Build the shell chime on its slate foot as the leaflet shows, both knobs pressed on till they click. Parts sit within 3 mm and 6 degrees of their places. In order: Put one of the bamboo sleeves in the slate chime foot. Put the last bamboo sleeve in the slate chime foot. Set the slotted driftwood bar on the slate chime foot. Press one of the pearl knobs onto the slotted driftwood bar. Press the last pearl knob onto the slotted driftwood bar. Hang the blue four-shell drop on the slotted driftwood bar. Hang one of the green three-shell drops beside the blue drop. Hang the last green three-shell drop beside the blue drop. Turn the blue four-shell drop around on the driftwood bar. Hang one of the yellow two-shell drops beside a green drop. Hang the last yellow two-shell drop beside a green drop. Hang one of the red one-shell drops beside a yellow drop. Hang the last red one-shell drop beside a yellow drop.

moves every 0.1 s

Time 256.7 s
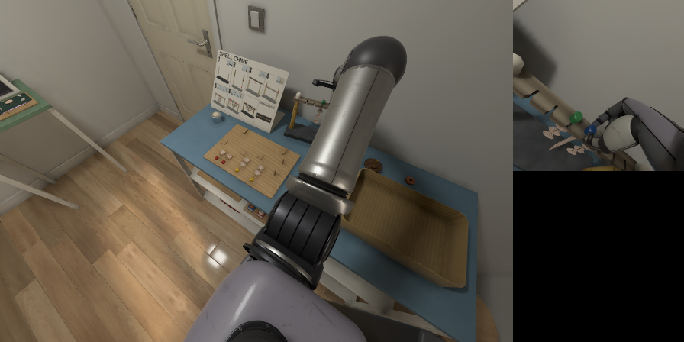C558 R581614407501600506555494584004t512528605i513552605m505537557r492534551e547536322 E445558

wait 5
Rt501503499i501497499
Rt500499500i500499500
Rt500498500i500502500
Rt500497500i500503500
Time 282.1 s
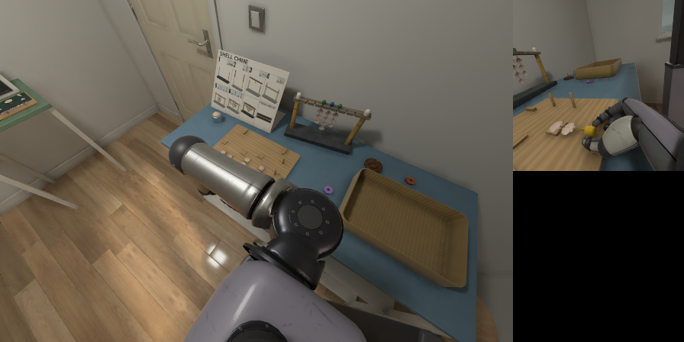C558 R495666343553550568580497440010t513523604i513554606m505537562r492534555e463576309 E445558

Rt499504500i500493500
Ri500493500
Rt499501500i500496499
Rt500504499i501494498m500500499r500500499
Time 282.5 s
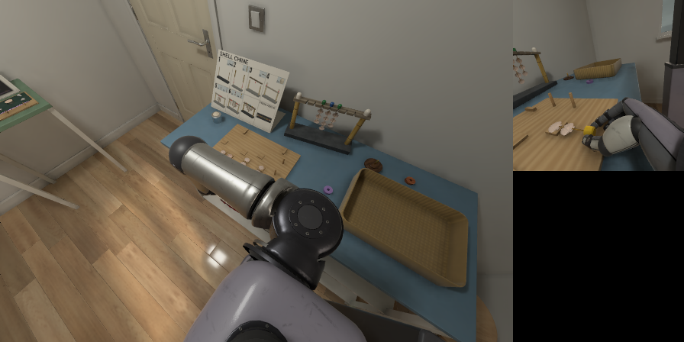C558 R495666343553550568580497440006t513524605i513550607m505537562r492534555e463576309 E445558

Rm500500497r500500498
Rt499507498i501493498
R500499499m500500497r500500498
hold
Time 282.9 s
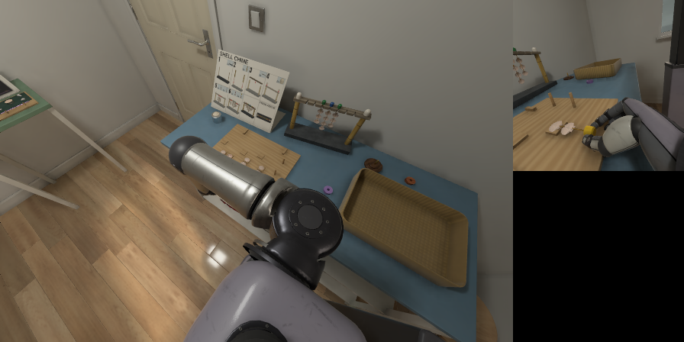C558 R495666343553550568580497440006t514525605i513549606m506537559r492534553e463576309 E445558

Rm500500498r500500498
hold
hold
R500489499
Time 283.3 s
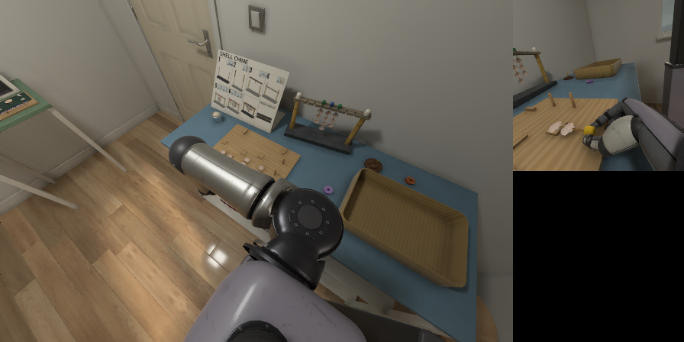C558 R495666342553550568580497440005t513525604i513549606m506537558r492534551e463576309 E445558

R501478500
R507465505498499501500
R515458511495499503500t501506499e506453506
R526455520492498504500e515446512
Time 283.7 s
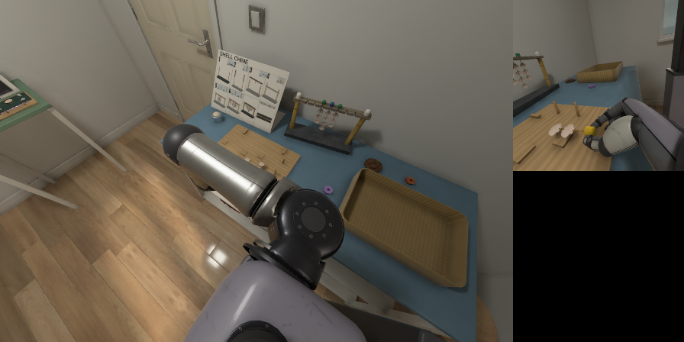C558 R497657344552552568580497441005t512525604i513549606m506537557r492534551e463566310 E445558

R534454526490497506500e524444516
R540454530488497506500e533444519
R543456532487496507500e539445517
R544457533487496507500
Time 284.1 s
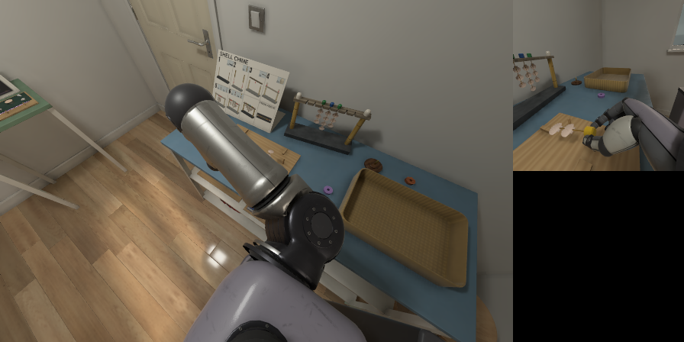C558 R509642354546564562583495444006t512524605i513549606m506537557r492534551e473548316 E445558

R545458533488496507500
R545459534488496506500
R545460534488496506500
R545461535487496506500
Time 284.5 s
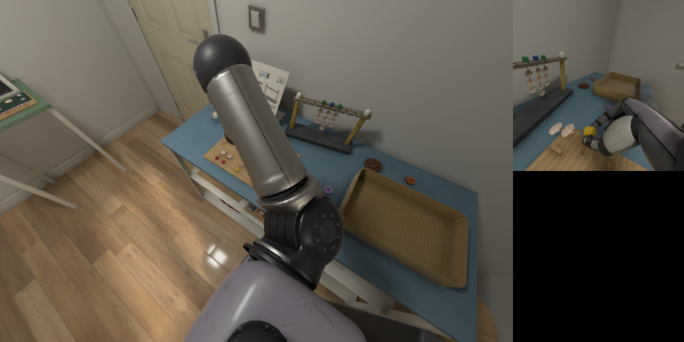C558 R523629365537576554586494449006t512524605i513549606m506537557r492534551e490533320 E445558

R546461535488496506500t502507498
R547461535488496506500
R547462536488496507500
R547463536488497507500e551492501
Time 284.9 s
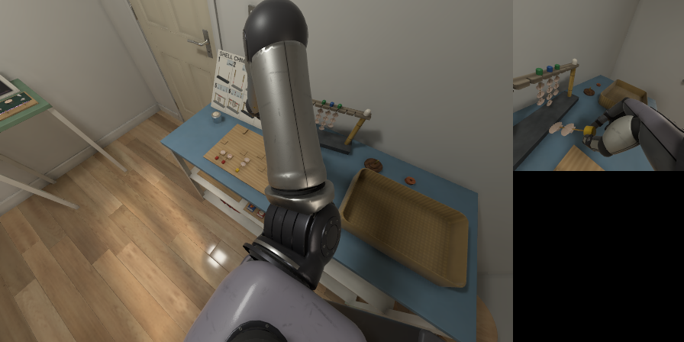C558 R538617377529586543588494453005t514525605i513549606m506537557r492534551e509525321 E445558

R546464536488496506500
R543467534488496506500
R538471530490496505500
R526481520493498503500
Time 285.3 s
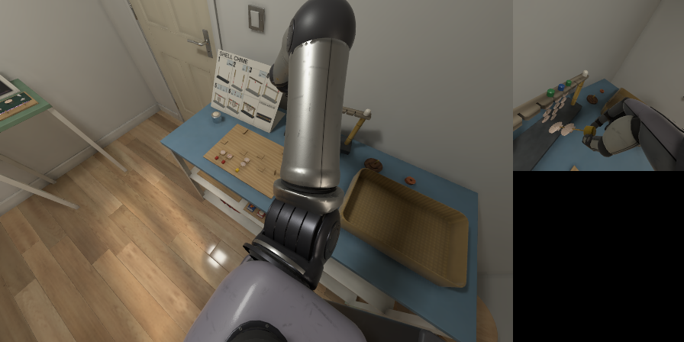C558 R553606388520593532590495458005t514525604i513549606m506537557r492534551e524525321 E445558

hold
hold
hold
hold
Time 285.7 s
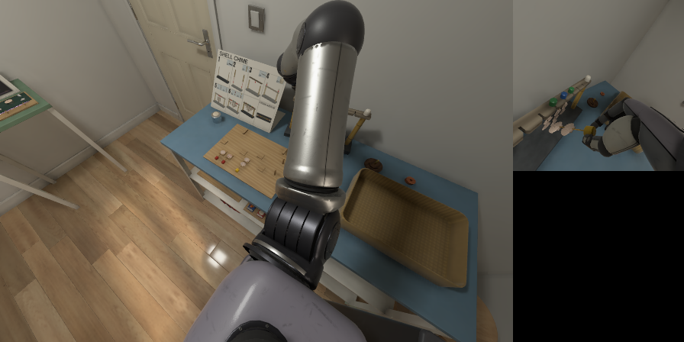C558 R556604391519594529591494458005t514525604i513549606m506537557r492534551e527526322 E445558

hold
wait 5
R499498499
hold
hold
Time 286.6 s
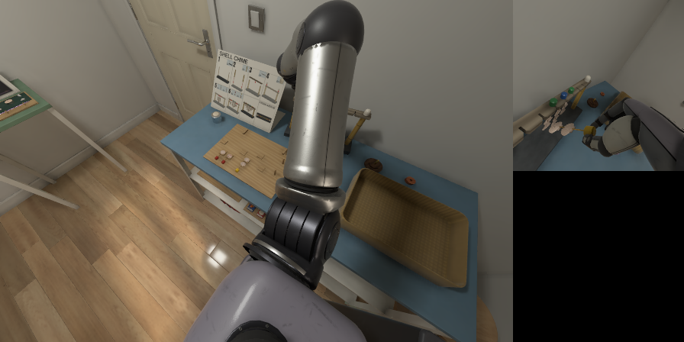C558 R556603391519594529591494459005t514525604i513549606m506537557r492534551e526526322 E445558

R502505505498501502500
R506511512497501504500
R510519519497501504500
R511522522
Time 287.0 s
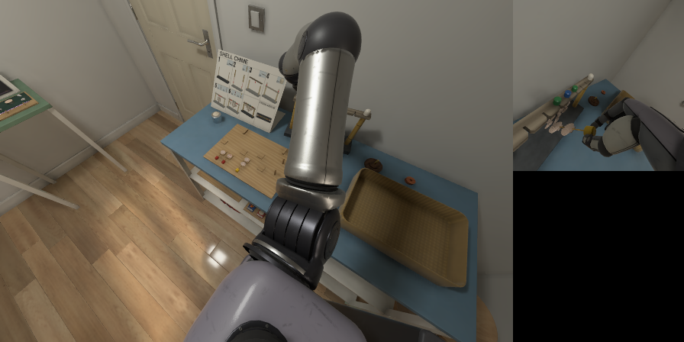C558 R558606394516595526591496458005t514525604i513549606m506537557r492534551e529531325 E445558

R510521523
R509516521
R508510518500499499500
R508505516
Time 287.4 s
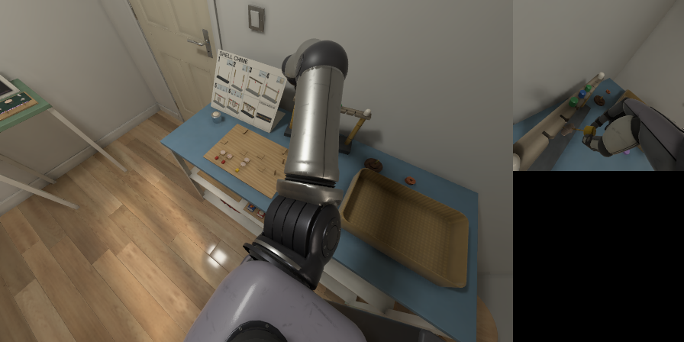C558 R561613402516595525591496458005t514525604i513549606m506537557r492534551e530541331 E445558

R507501514500498500500
R506499514
R506499513500498500500
R505499513501498499500
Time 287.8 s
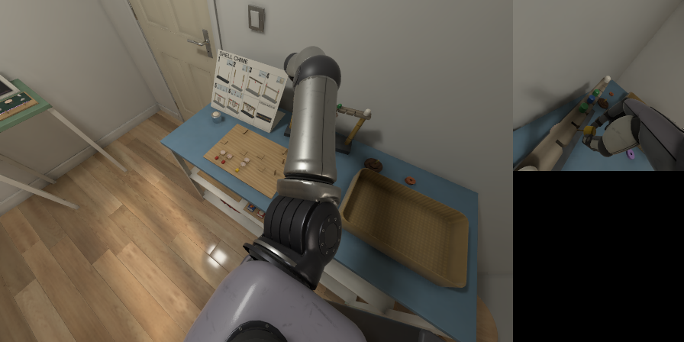C558 R563613407515595525591496460005t514525604i513549606m506537557r492534551e530548333 E445558

R505499512501498499500
R505499512
R505499511500498500500
R505499510500497500500
